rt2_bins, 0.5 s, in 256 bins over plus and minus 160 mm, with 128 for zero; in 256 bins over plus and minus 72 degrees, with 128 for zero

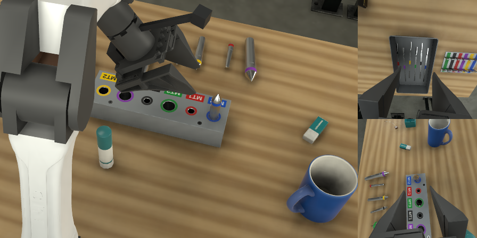R 448 -339 146, 15 -56 -81, -96 -28 1, 58. L 398 297 127, 3 2 -100, -3 100 1, 75. Camera -92 -511 751, 58 20 -79, 41 -91 7

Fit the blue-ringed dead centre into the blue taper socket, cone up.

0 125 135 143 128 128 128 47 128 128 128 128 128 128 0
